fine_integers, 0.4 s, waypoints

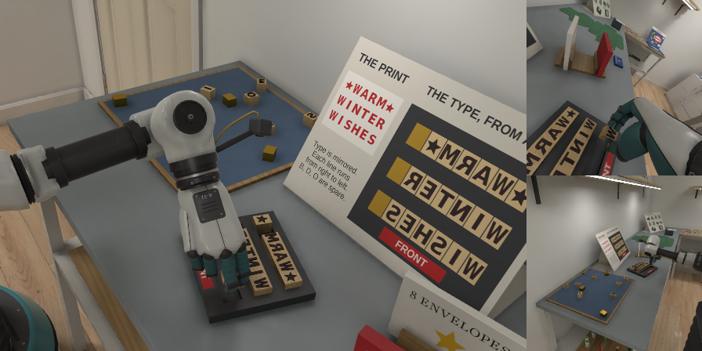R 382 -674 62, 11 -5 -99, -36 -93 1, 17, tips 14 30 124, 23 62 125, 6 61 125, -10 43 56, -22 42 51. Base. Camera 47 -1083 635, 55 58 -60, 76 -65 6
38213,-67398,6247,30512,-5691,1876,1691,1427,2985,12409,2295,6219,12469,596,6133,12542,-991,4310,5606,-2180,4153,5076,0,0,0

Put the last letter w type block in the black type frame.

38151,-67367,5316,30509,-5680,1887,232,1551,4388,12005,2257,5730,12309,565,5388,12240,-1008,4293,5592,-2106,4074,5143,38,24,-1
